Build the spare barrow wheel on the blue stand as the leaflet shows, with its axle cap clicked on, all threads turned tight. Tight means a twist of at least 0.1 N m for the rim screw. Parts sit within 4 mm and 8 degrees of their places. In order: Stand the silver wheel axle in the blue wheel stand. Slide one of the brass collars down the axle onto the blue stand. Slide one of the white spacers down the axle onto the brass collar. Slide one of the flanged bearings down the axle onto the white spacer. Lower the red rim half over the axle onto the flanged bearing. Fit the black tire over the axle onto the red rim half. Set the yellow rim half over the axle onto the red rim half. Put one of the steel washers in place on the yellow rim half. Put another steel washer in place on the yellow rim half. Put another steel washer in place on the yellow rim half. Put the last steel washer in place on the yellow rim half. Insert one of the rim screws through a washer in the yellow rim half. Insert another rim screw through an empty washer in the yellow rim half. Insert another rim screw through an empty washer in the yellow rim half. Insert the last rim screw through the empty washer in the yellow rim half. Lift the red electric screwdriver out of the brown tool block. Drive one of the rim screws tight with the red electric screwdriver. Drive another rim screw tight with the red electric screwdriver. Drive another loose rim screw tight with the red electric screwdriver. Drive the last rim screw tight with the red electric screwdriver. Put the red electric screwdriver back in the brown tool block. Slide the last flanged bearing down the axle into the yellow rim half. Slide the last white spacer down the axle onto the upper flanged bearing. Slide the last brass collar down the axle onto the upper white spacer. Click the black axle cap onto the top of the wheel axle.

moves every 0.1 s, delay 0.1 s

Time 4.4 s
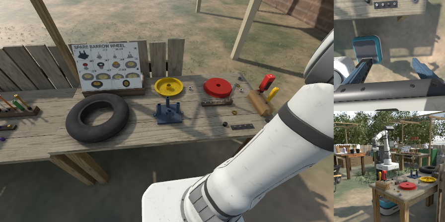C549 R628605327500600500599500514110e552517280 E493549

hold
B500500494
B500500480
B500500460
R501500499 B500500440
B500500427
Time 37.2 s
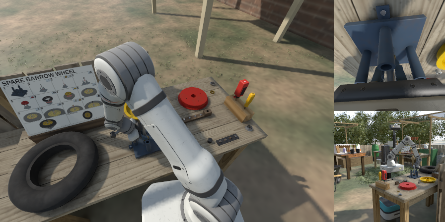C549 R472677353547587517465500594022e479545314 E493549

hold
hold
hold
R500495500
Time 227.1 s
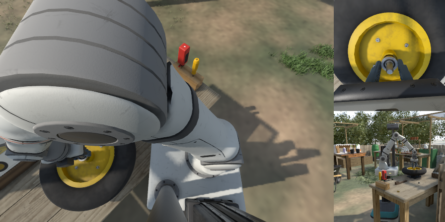C566 R421647265500600500596500528039e489524266 E502566

R500503501
hold
R500501500
R500502500
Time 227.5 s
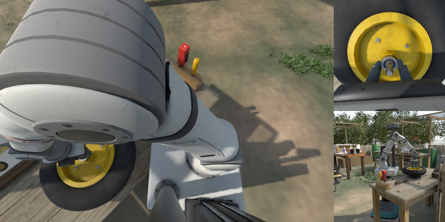C566 R421648265499600499596501528039e489524267 E502566

R500503500
R500503500
R500503500
R500504500
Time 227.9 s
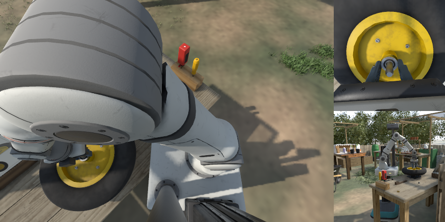C566 R421649265499600499596501528039e488524266 E502566

R500503500
hold
hold
R500500500500500500511
hold
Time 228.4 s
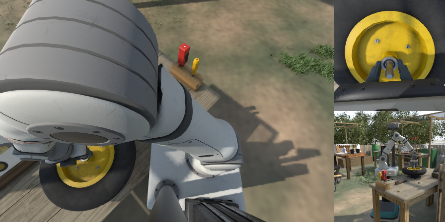C566 R421650265499600499596501528039e487525266 E502566

hold
hold
R500498500
R500491500
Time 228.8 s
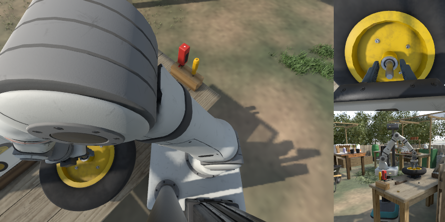C566 R421650265499600499596501528050e487525266 E502566

R500481500
R501467501
R500459505500499500489
R498466524500494500500
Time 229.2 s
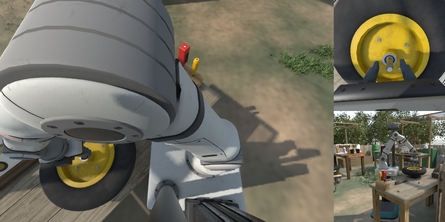C566 R421642265499600499596501528050e492522267 E502566

R495480546500490500500
R494495559500487500500
R494504563500486499500
R493510563501486499500
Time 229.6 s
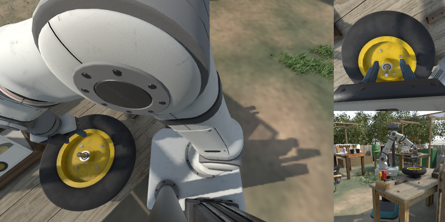C566 R419632282499600498591502541050e496520273 E502566

R493513563501486500500
R493517562501486500500
R494520561501486500500
R493526558501486500500
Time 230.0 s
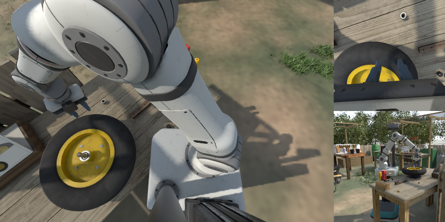C566 R415638309500600498581501559039e488526285 E502566

R494532554501487500500
R495541547501489500500
R495549540501491501500
R496551528501494501500
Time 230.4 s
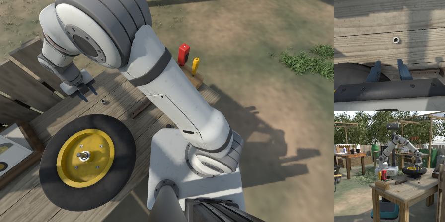C566 R413651333500600499568501573039e479536299 E502566

R497549517501497500500
R498538507501498500500
R499524502
R500511500
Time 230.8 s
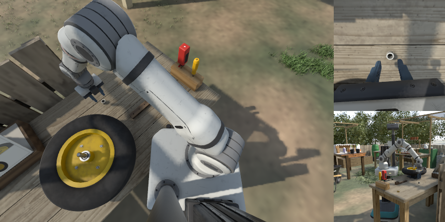C566 R412672342500600499563501578039e471549307 E502566

hold
hold
hold
R500507500
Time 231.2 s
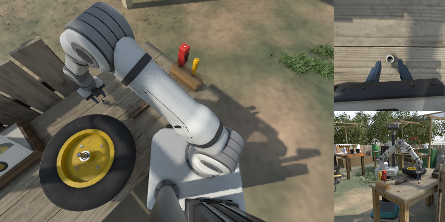C566 R412674342500600499563501578039e470550308 E502566

R500515501
R500519501
R501518501
R501514500
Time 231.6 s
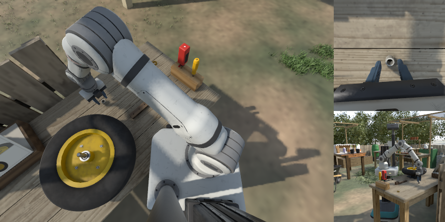C566 R412680342500600499563501578039e468554309 E502566

R500510500
R500505500
hold
R500500500501500500478
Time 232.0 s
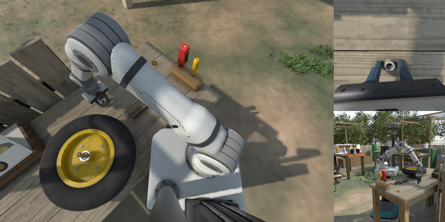C566 R412684342500600499563501578039e467556310 E502566

hold
R500500499500500500500
hold
hold
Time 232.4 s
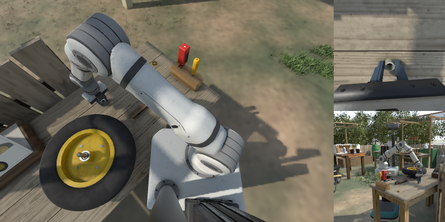C566 R412685342500600500563500578023e467556310 E502566

hold
R500499500500500500493
R500499500500500500504
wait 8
R500495500
R500489500
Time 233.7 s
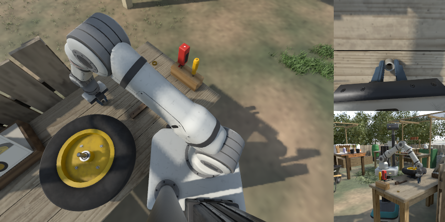C566 R412684342500600500563500578023e467556310 E502566

R501477499
R501465496
R501453491
R502445484
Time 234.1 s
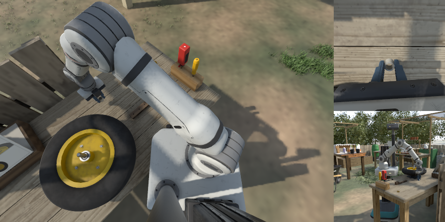C566 R412672341500600500563500578023e470550307 E502566

R503444475
R503448467
R504454459
R505460453
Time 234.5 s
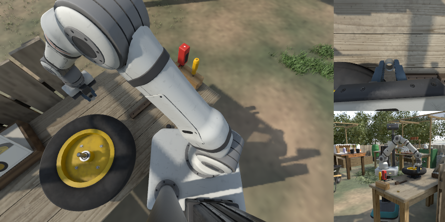C566 R413649329499600500563500578023e480536297 E502566

R505466448
R505471445
R505476443
R505479442
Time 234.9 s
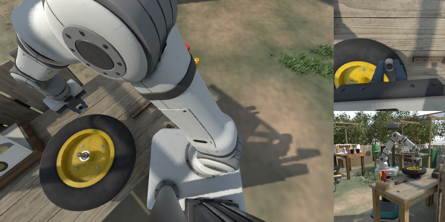C566 R415634306500600501563500578023e489525284 E502566

R505481441
R505483441
R505487445
R504491452
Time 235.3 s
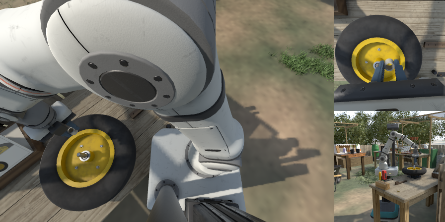C566 R418626281500600501563500578023e497519273 E502566

R502497465
R501502477
R501503489
hold
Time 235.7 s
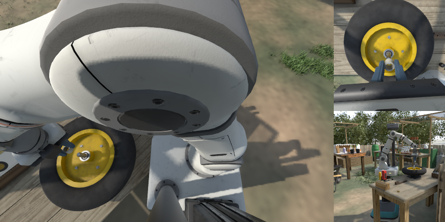C566 R419625267500600500563500578023e500518267 E502566

hold
hold
hold
hold
R501505498
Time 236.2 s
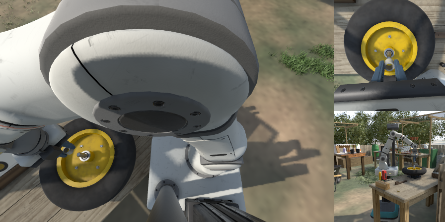C566 R419626267500600500563500578023e500518267 E502566

R503511496
R503515496
R502516498
R501517499
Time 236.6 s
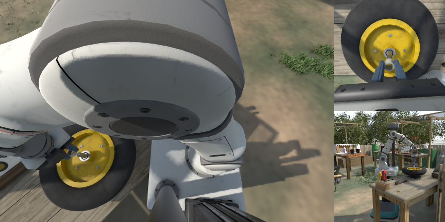C566 R420631265500600500563500578023e498519266 E502566

R500515500
R500512500
R500510500
R500512500
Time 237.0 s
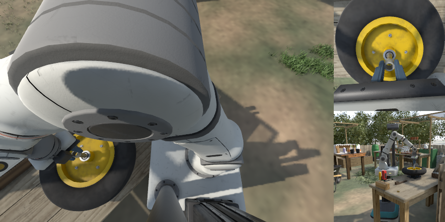C566 R421637265500600500563500578023e495520266 E502566

R500515500
R500519500
R500521500
R499517500
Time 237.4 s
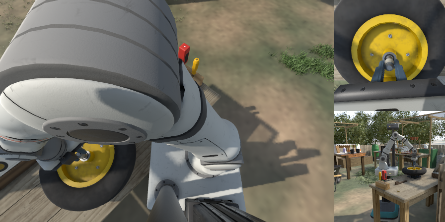C566 R421644265500600500563500578023e491522266 E502566

R500511500
R500505500
hold
hold
